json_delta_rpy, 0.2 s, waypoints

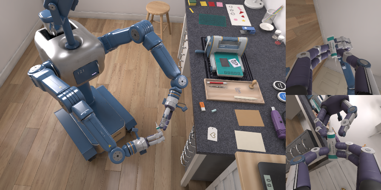R 739 70 107, 23 97 -4, 52 -9 85, 14, tips 0 -18 130, 12 12 130, -12 13 131. L 715 96 127, 40 -82 -41, 20 -36 91, 26, tips 0 22 145, 12 -21 147, -12 -21 147. Camera 1023 -292 1002, -47 39 -79, 64 77 0

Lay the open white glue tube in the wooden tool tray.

{"right": {"position": {"x": 0.1, "y": 0.1, "z": 0.0}, "rotation": {"roll": 0.2, "pitch": 0.0, "yaw": 0.0}, "grip": 0.00, "thumb": {"thumb_x": 0.0, "thumb_y": 8.2, "thumb_z": -4.2}, "index": {"index_x": 0.0, "index_y": -6.0, "index_z": -3.6}, "middle": {"middle_x": 0.0, "middle_y": -6.7, "middle_z": -3.2}}, "left": {"position": {"x": -0.6, "y": -9.6, "z": -2.1}, "thumb": {"thumb_x": 0.0, "thumb_y": -0.1, "thumb_z": -0.2}, "index": {"index_x": 0.0, "index_y": 0.0, "index_z": 0.3}, "middle": {"middle_x": 0.0, "middle_y": 0.2, "middle_z": 0.0}}}
